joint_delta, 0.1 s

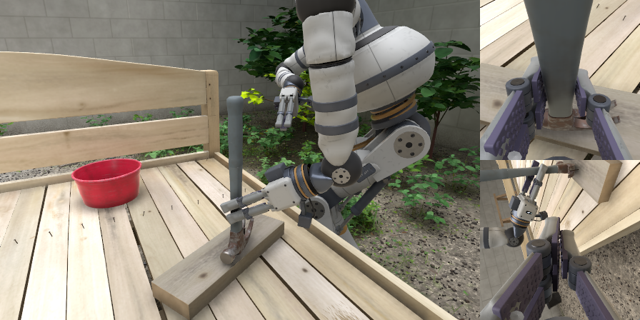R joints 87 27 73 133 10 29 -46, 192 139 254, -5 91 -40, -4 -40 -91, 0. L joints 18 97 92 104 -90 70 -9, 217 501 157, 87 -4 -49, -6 -100 -2, 26. Torso joints 307. Camera 14 1058 470, 31 -89 -33, -95 -32 -1

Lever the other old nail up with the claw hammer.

R500500500500500500500505 L500500500500500499500474
